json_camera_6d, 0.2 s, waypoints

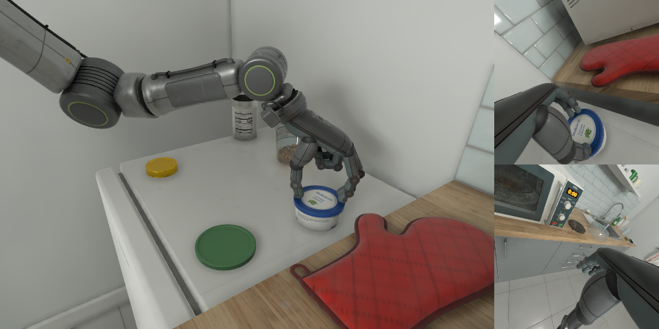R -77 350 -340, 1 88 47, 98 10 -19, 114, tips 18 -13 147, 25 124 148, 5 125 149, -15 125 145, -33 123 122. L 142 52 592, 1 88 47, -100 -2 7, 63, tips 17 -14 148, 28 -94 149, 7 -95 148, -12 -47 79, -26 -47 71. Camera 391, -1 -88 -47
{"right": {"position": [-0.077, 0.350, -0.340], "rotation": [0.216, -0.464, 0.859, 0.976, 0.096, -0.193], "gripper": 0.114, "thumb": [0.018, -0.013, 0.147], "index": [0.025, 0.124, 0.148], "middle": [0.005, 0.125, 0.149], "ring": [-0.015, 0.125, 0.145], "little": [-0.033, 0.123, 0.122]}, "left": {"position": [0.142, 0.052, 0.592], "rotation": [-0.077, 0.469, -0.880, -0.997, -0.025, 0.074], "gripper": 0.063, "thumb": [0.017, -0.014, 0.148], "index": [0.028, -0.094, 0.149], "middle": [0.007, -0.095, 0.148], "ring": [-0.012, -0.047, 0.079], "little": [-0.026, -0.047, 0.071]}}

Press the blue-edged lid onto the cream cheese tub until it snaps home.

{"right": {"position": [-0.075, 0.350, -0.339], "rotation": [0.216, -0.461, 0.861, 0.976, 0.096, -0.193], "gripper": 0.114, "thumb": [0.018, -0.013, 0.147], "index": [0.025, 0.124, 0.148], "middle": [0.005, 0.125, 0.149], "ring": [-0.015, 0.125, 0.145], "little": [-0.033, 0.123, 0.122]}, "left": {"position": [0.140, 0.071, 0.605], "rotation": [-0.076, 0.460, -0.885, -0.997, -0.036, 0.067], "gripper": 0.062, "thumb": [0.018, -0.016, 0.148], "index": [0.028, -0.098, 0.150], "middle": [0.007, -0.096, 0.149], "ring": [-0.012, -0.048, 0.079], "little": [-0.025, -0.047, 0.071]}}
